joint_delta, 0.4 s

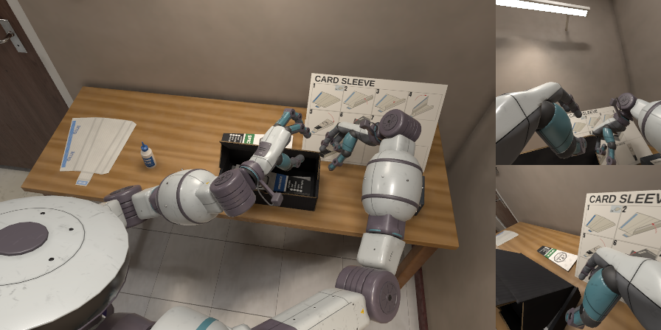R joints 84 33 -27 66 82 -92 -1, 840 -258 119, -46 41 -79, 82 52 -21, 47, tips 21 12 153, 22 104 155, 9 54 93. L joints 77 8 -58 123 -18 -84 76, 696 -199 304, 66 -42 -62, -73 -18 -66, 58, tips 17 -26 152, 30 -90 155, 6 -119 145. Torso joints 403. Base. Camera 73 -337 1082, 53 25 -81, 39 -92 -3

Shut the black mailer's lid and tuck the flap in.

R491493481523487494465501t500500500i500500500m500500500 L500500500500500500500503t500500500i499500500m500494503
